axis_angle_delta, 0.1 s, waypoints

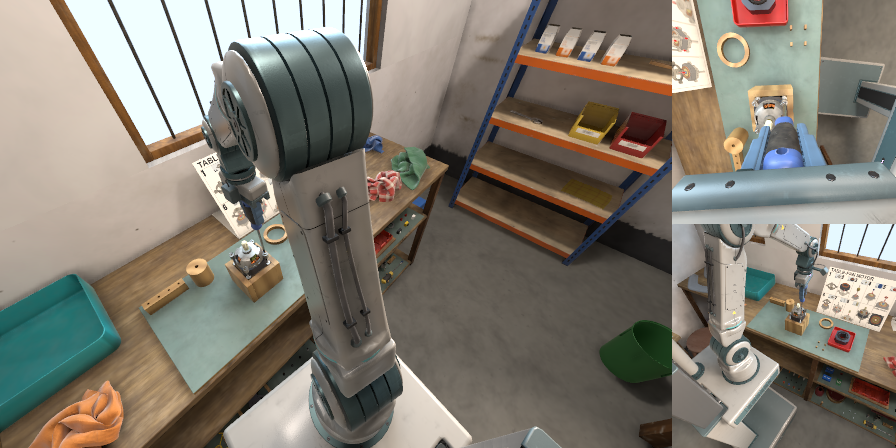R 484 -47 300, 0 -1 -100, -98 -19 1, 31. Base. Camera -15 100 781, 53 -43 -73, -63 -77 0

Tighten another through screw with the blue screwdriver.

position: 0.1 0.0 0.1; rotation: 0.00 0.00 1.00 15.0; gripper: 2.1
base: 0.0 0.0 0.0
